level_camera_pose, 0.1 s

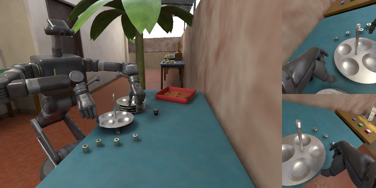R -236 333 683, 20 97 11, 45 1 -89, 53, tips 15 1 124, 15 94 126, 6 44 74, -10 40 66, -21 39 59. L -52 325 801, -18 98 -10, -51 -1 86, 56, tips 15 2 125, 15 -95 126, 6 -44 74, -10 -40 66, -22 -40 59. Base. Camera 407, -1 30 96, 100 3 0
R441583421520597511545501411053t500500500i500500500m500500500r500500500l500500500 L487581450482598490449499586056t500500500i500500500m500500500r500500500l500500500 B500500500

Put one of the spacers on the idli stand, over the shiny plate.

R447582418522597513547501412051t500501500m500500499r500500499 L486576457484598487436499576055t501499500
